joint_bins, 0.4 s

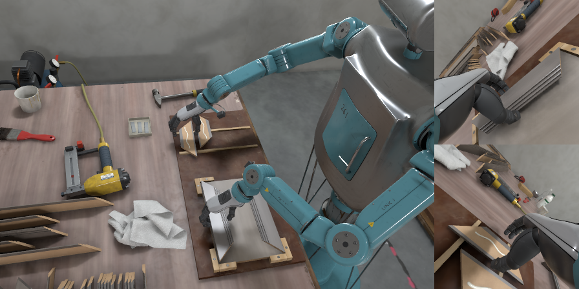R joints 30 46 -40 88 28 -49 37, 538 -334 850, 6 0 -100, 100 -3 6, 64, tips 15 7 125, 21 86 126, 4 86 125. L joints 47 19 -71 90 15 -77 69, 487 60 848, -7 0 -100, -100 -2 7, 50, tips 15 -15 124, 21 -79 125, 4 -80 125. Torso joints 380. Base. Camera 684 663 1784, -19 -69 -70, -98 19 8

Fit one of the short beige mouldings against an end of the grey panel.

126 124 127 120 125 135 127 153 129 133 128 128 125 128 128 126 128 127 126 128 124 127 132 128 92 128 128 128 128 128 128 128 128 128 128 128 128 128
